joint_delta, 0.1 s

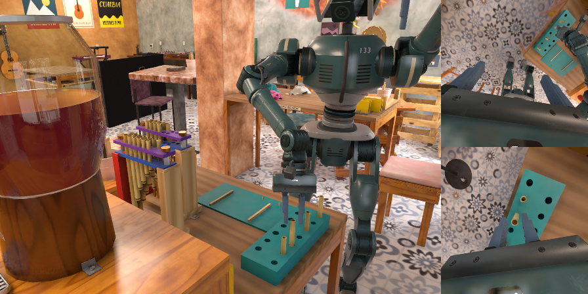R joints 86 16 -116 58 -90 50 36, 636 -119 129, 30 6 -95, 19 -98 0, 28. L joints 142 15 -124 54 -41 108 -149, 492 162 612, 0 0 -100, 0 -100 0, 110. Torso joints 425. Base. Camera 1423 -69 615, -90 -28 -34, -29 96 -2

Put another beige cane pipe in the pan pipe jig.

R500500500500500500500496 B500500500
